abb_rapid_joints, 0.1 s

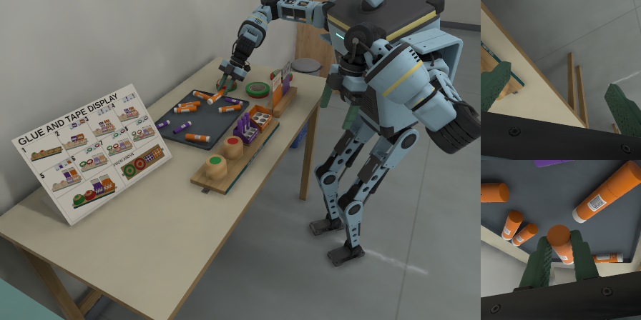R joints 111 64 -106 115 55 -47 25, 547 -289 89, 58 17 -80, -57 78 -25, 23. L joints 102 67 -47 123 97 -115 55, 394 341 306, 20 1 -98, 0 100 1, 110. Torso joints 456. Base. Camera 893 1046 833, -23 -74 -64, -95 32 -3
T_ROB_R: MoveAbsJ [110.6,64.0,-106.4,114.5,55.1,-46.9,24.9], vmax, fine, tool0;
T_ROB_R: g_MoveTo 23.4;
T_ROB_L: MoveAbsJ [102.5,66.6,-47.2,122.9,97.1,-115.4,54.7], vmax, fine, tool0;
T_ROB_L: g_MoveTo 110.0;
Set_torso [456.5];
Set_base [0.0,0.0,0.0];

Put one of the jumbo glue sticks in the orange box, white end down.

T_ROB_R: MoveAbsJ [112.9,60.7,-106.7,117.4,53.0,-54.2,22.5], vmax, fine, tool0;
T_ROB_R: g_MoveTo 20.0;
Set_base [0.0,0.1,0.0];
